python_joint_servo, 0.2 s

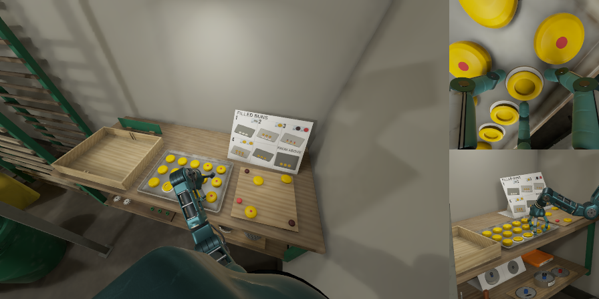R joints -76 24 95 -27 -87 -142, 239 441 818, 0 0 -100, -85 -53 0, 71, tips 0 -42 153, 39 22 152, -38 22 152. Torso joints 620. Base. Head 47 45. Camera 85 60 1518, 48 52 -71, 74 -68 0
arm.servo_j([-1.328, 0.411, 1.654, -0.463, -1.527, -2.480])
arm.gripper.move(0.071)
arm.move_thumb(0.000, -0.042, 0.153)
arm.move_index(0.039, 0.022, 0.152)
arm.move_middle(-0.038, 0.022, 0.152)
torso.move(0.620)
base.move(0.000, 0.000, 0.000)
head.move(0.828, 0.787)

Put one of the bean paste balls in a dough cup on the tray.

arm.servo_j([-1.326, 0.428, 1.694, -0.462, -1.577, -2.507])
arm.gripper.move(0.069)
arm.move_index(0.037, 0.022, 0.152)
arm.move_middle(-0.037, 0.022, 0.152)
